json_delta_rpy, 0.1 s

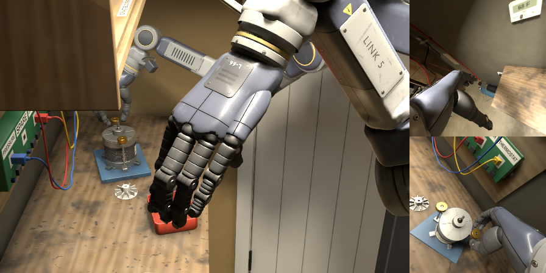R 431 -611 975, -1 0 -100, 100 -8 -1, 29, tips 16 24 124, 24 68 125, 6 68 125, -10 42 59, -22 41 54. L 626 278 1353, 4 -8 -100, -93 -36 -1, 96, tips 15 12 123, 21 -106 124, 4 -106 125, -13 -107 122, -28 -104 102. Base. Camera 851 721 1678, -40 -78 -48, -89 46 0

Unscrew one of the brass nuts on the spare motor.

{"right": {"rotation": {"roll": 0.0, "pitch": 0.0, "yaw": -11.6}, "grip": 0.29, "thumb": {"thumb_x": -0.4, "thumb_y": 2.0, "thumb_z": 0.6}, "index": {"index_x": -1.0, "index_y": -0.9, "index_z": 0.0}, "ring": {"ring_x": 0.0, "ring_y": -0.1, "ring_z": 1.4}, "little": {"little_x": 0.0, "little_y": 0.0, "little_z": 1.0}}}
